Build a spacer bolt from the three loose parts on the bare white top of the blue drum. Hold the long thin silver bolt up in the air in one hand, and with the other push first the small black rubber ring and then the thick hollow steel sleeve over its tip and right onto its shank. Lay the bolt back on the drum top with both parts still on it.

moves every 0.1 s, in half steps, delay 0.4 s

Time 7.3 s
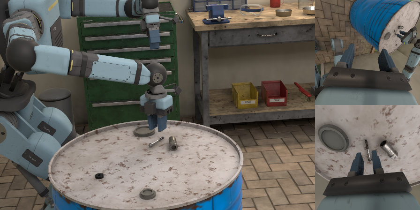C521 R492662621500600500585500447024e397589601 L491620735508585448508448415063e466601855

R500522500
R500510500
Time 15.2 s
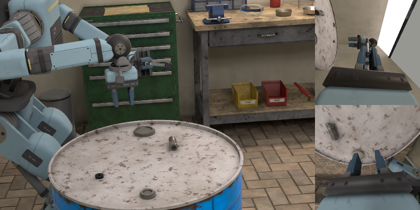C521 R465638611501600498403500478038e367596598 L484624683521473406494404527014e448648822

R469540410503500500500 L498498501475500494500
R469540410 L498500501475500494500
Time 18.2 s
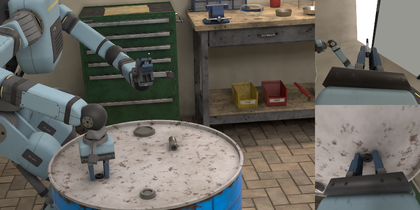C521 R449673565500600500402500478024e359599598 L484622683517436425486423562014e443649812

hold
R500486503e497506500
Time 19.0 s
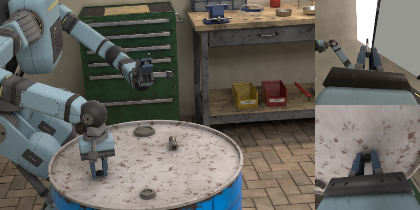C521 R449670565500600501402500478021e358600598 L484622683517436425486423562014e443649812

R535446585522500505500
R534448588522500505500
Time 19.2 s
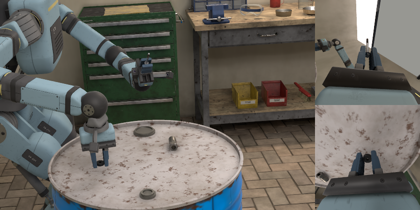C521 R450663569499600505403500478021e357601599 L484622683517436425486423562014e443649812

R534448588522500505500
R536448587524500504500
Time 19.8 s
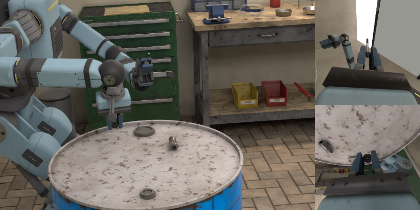C521 R461644595494596528402500478021e365597598 L484622683517436425486423562014e443649812

R536448587522500505500
R536448587522500505500
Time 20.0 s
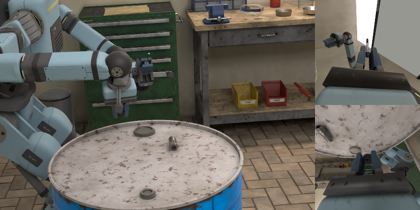C521 R465638604492593537402501478021e369595598 L484622683517436425486423562014e443649812

R535448585522500505500
R535446585522500505500e543476509
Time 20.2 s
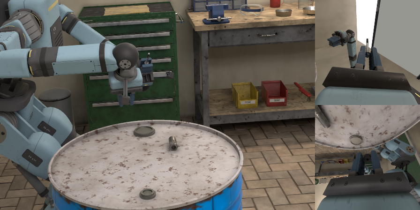C521 R469632614490589544402500478021e373593598 L484622683517436425486423562014e443649812

R535446585522502503500e544472511
R535446585522502503500e544472511
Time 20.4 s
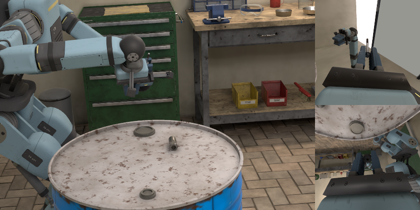C521 R473626623488585551402500478021e378591598 L484622683517436425486423562014e443649812

R533448583521500504500
R528458577518500503500
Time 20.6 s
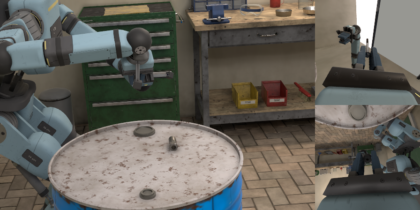C521 R477621633486580558403499478021e383589599 L484622683517436425486423562014e443649812

R524472568515500503500
R514492556510500503500
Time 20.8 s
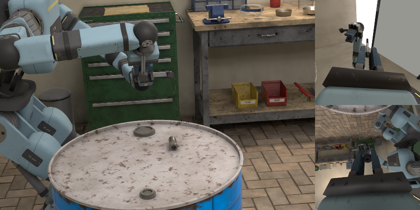C521 R481615642485575565402500478021e388586599 L484622683517436425486423562014e443649812

R504510540
R500516526 L500500500
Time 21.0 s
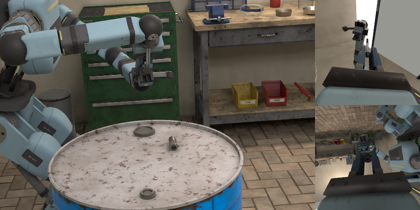C521 R484609652484569570402500478021e394583601 L484622683517436425486423562014e443650812

R497514515
hold
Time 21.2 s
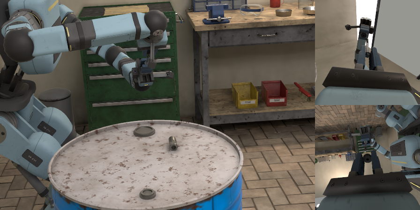C521 R487605659483565574402500478021e398582602 L484622683517436425486423562014e443650812

hold
hold
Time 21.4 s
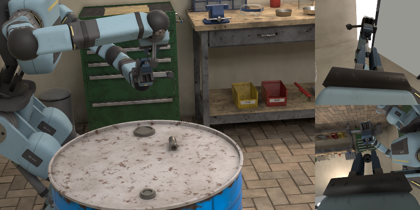C521 R488607665483564575402500478021e400581603 L484622683517436425486423562014e443650812

R500502500
R500504503
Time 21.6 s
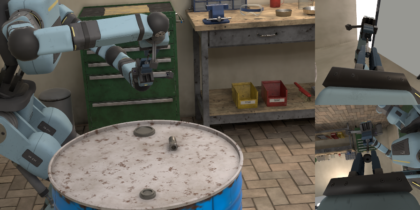C521 R488608666483564575402500478021e400582603 L484622683517436425486423562014e443650813

R499504506
R498504507
R496506508
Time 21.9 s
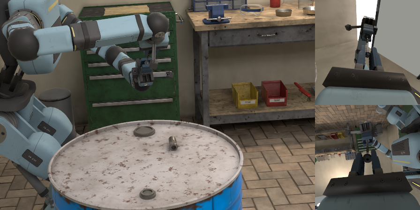C521 R487608666483564575402500478021e399582603 L484622683517436425486423562014e443650813

R498508507
R498506507
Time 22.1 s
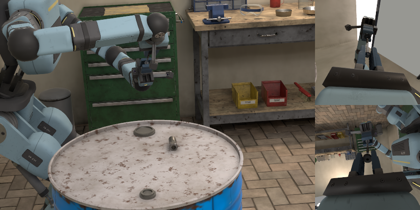C521 R487609666483564575402500478021e399582603 L484622683517436425486423562014e443650813

R498506507
R498506507
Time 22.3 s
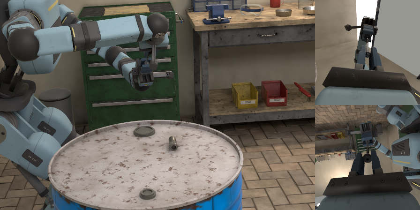C521 R487609667483564575402500478021e399582603 L484622683517436425486423562014e443649812

R498506507
R499506506
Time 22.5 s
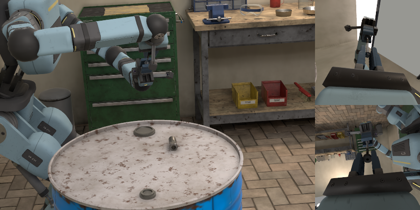C521 R487610668483564575402500478021e399582603 L484622683517436425486423562014e443649812

R499506506
R498504504
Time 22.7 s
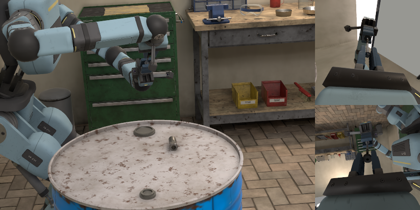C521 R487610669483564575402500478021e399582603 L484622683517436425486423562014e443650812

hold
hold
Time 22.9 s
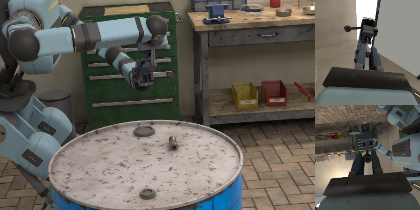C521 R486611670483564575402500478021e400582603 L484622683517436425486423562014e443650812

hold
R500504503
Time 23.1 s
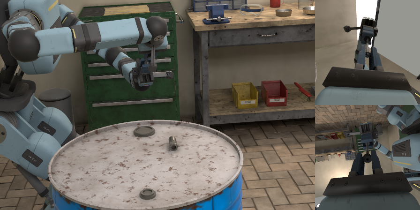C521 R486612670483564575402500478021e400582603 L484622683517436425486423562014e443650812

R499508508
R497512515
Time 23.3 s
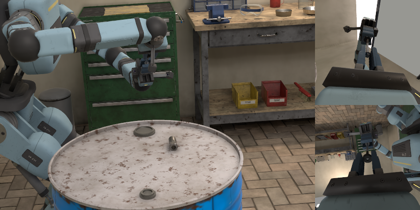C521 R486612670483564575402500478022e400582603 L484622683516436425486423562014e443649812

R496516521
R495520522
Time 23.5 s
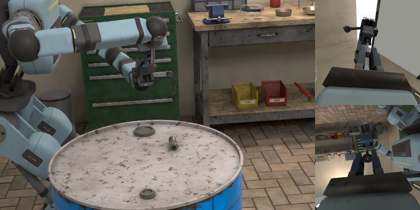C521 R486612670483564575402500478023e400582603 L484622683516436425486423562014e444649812

R494520525
R494520525e504494502
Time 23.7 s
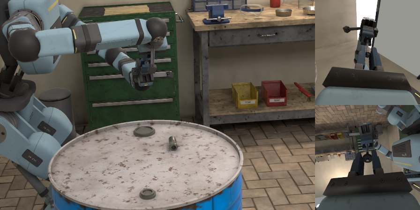C521 R486613672483564575402500478023e400583603 L484622683517436425486423562014e444649813

R495518522
R495514517
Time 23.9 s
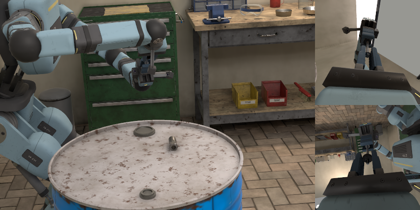C521 R486615674483564575402500478023e400583603 L484622683517436425486423562014e444649813

R497510510
hold
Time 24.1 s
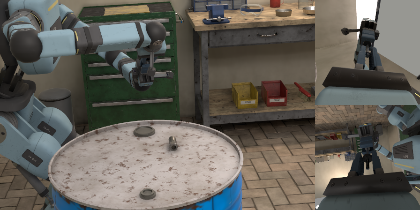C521 R485617677483564575402500478024e401583603 L484622683517436425486423562014e443650813

hold
hold
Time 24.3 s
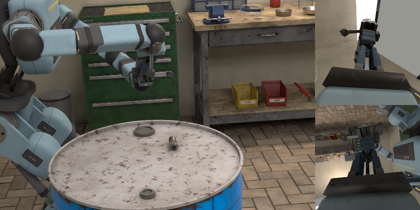C521 R484619679483564575402500478024e401582603 L484622683517436425486423562014e443650812

R500500500500500500518
hold
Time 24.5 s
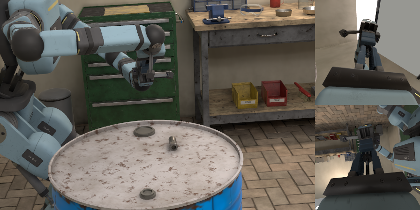C521 R484620680483564575402500478024e402582603 L484622683517436425486423562014e443650812

hold
hold
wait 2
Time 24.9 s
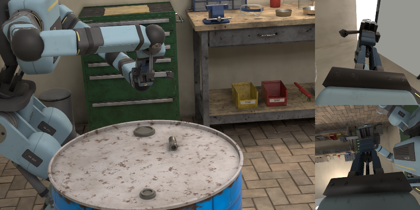C521 R484620680483564575402500478024e402582603 L484622683517436425486423562014e443650812

R501496494
R505490483
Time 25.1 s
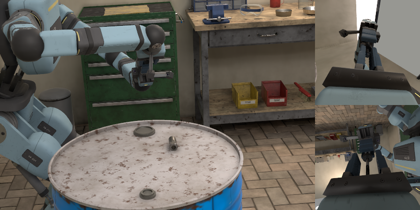C521 R484620680483564575402500478042e402582603 L484622683517436425486423562014e443650812

R508486463497502500500
R514488440493502498500
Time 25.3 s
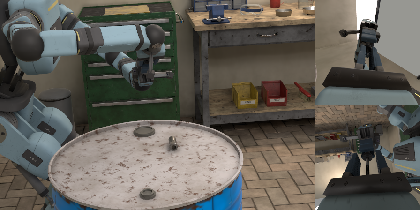C521 R484620680483564575402500478042e402582603 L484622683517436425486423562014e443650812

R518504427488502497500
R522526418478504495500
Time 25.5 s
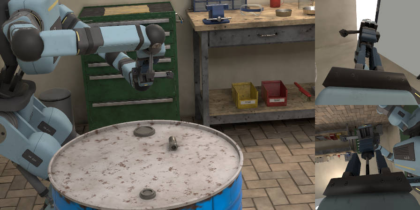C521 R484620679483564575402500478042e401582603 L484622683517436425486423562014e444650812

R525546416469506494503
R525558416467506493500
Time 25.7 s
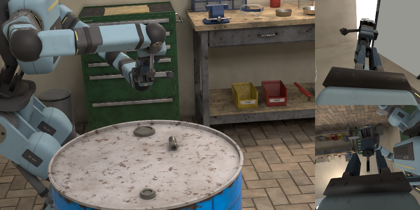C521 R486618672484566574402500479042e400583603 L484622683517436425486423562014e444650813

R525564419465506495500e504494502
R525566419463508496500 L500500500504500502500
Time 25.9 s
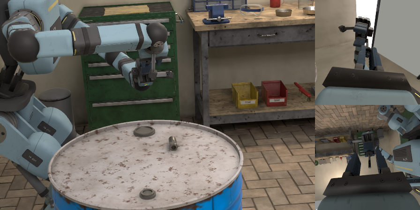C521 R488619665486569571402500480042e399583602 L484622683517436425486423562014e444650813

R525566419462508494500 L500500500510500503500
R525568419462506494500 L500502500518500503500
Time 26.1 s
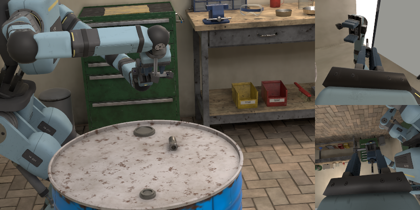C521 R490625656489578562402500482044e399583602 L484622683517436425486423562014e444650813

R526566418464506493500 L502502499525500506500
R525566419463508496500 L503502498532500508500
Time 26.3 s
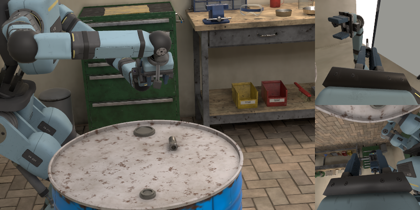C521 R493632647492585552401500485045e399583602 L484622683517436425486423562014e443649813

R522566421463508496500 L502502499535500508500
R521564427466506496500 L500504500535500508500
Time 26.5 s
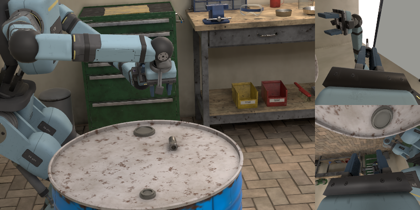C521 R496639638495592540401500487045e400583603 L484622683517440422487420558014e444649814

R518556439472504497500 L500504500535500508500
R512544457478504497500 L502504499535500508500
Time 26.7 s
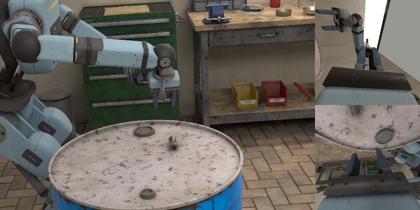C521 R498646629497596527401500490045e401583603 L484623683519450416489414549014e445649817

R507528477485502497500 L499502498533500507500
R504512492 L498502501531500506500
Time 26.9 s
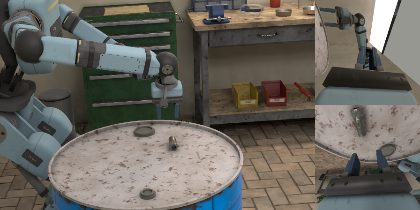C521 R500653620499599515400500493045e404584604 L484623683520462410492408537014e447648820

R502502499 L500502503525500506500
L501502502518500506500
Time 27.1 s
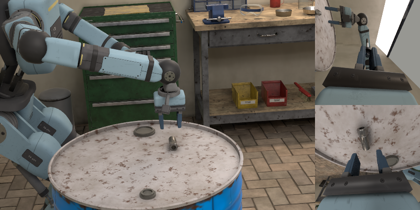C521 R502659614499600505400500494045e406585605 L484624683521475406495403524014e448647822

L500500500511500504500
hold
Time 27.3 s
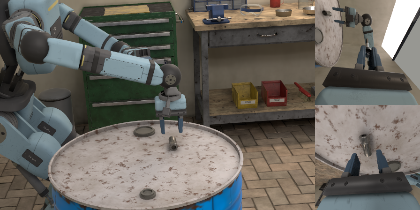C521 R503661612500600501400500495045e407585605 L484624682522488403497401512014e449647823

hold
hold
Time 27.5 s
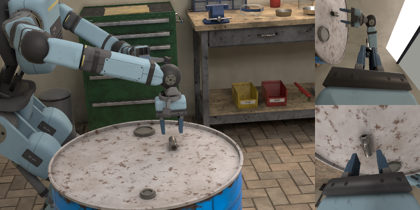C521 R503661612501600501400501495045e407585605 L484624683522497403499400503014e449646823

R500508500
R502518499498500501497
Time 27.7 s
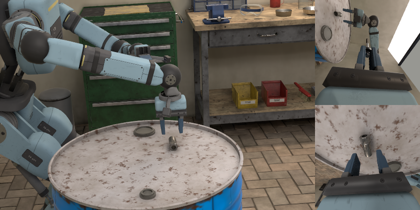C521 R503661612501600501400501495045e407585605 L484624683522500402501400500014e450645823

R500532497
R499540498
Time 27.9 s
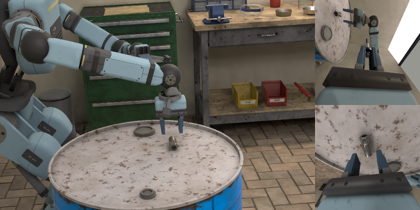C521 R503661612501600500400501495045e407585605 L484624683522500402501400500014e450645823

R500538500
R502532499
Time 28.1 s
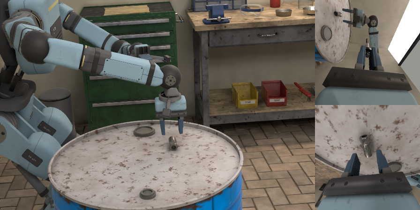C521 R503662612500600500400500495045e408585605 L484624683522500402501400500014e450645823

R500520500 L500500500
R500512500
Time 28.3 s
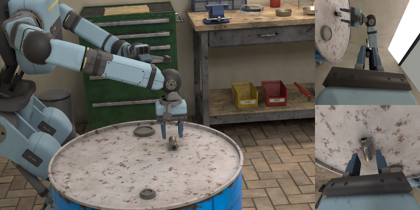C521 R503666612500600500400500495042e409586606 L484624683522500402501400500014e450645823

hold
hold
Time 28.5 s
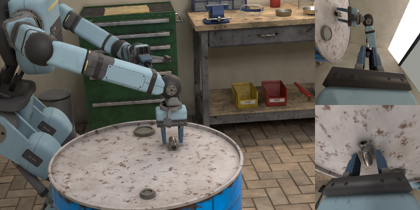C521 R503670612500600500400500495042e410587606 L484624683522500402501400500014e450645823

R500500500500502500460
R498500501500502500460
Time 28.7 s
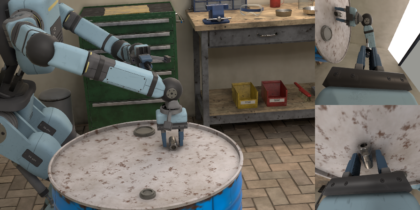C521 R503672612500600500400500495042e411587606 L484624683522500402501400500014e450645823

R498500501500500500460
R500500500500498500473
hold
